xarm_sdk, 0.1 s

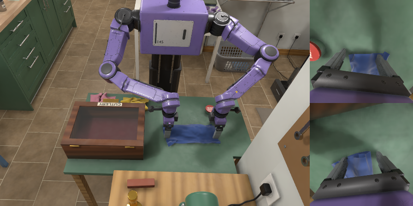R 482 -17 17, 0 0 -100, -100 1 0, 86. L 478 232 17, 0 0 -100, 100 0 0, 91. Base. Camera 1150 -117 931, -68 3 -73, 0 100 4
right.set_servo_cartesian([482.4, -17.2, 17.2, 179.8, -0.1, -90.3])
right.set_gripper_position(782)
left.set_servo_cartesian([478.0, 231.8, 17.3, 180.0, -0.3, 89.8])
left.set_gripper_position(819)
base.move(0.0, 0.0, 0.0)

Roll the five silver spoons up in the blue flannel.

right.set_servo_cartesian([482.5, -17.1, 17.3, 179.8, -0.2, -90.3])
right.set_gripper_position(745)
left.set_servo_cartesian([478.0, 231.9, 17.4, 179.9, -0.2, 89.9])
left.set_gripper_position(783)
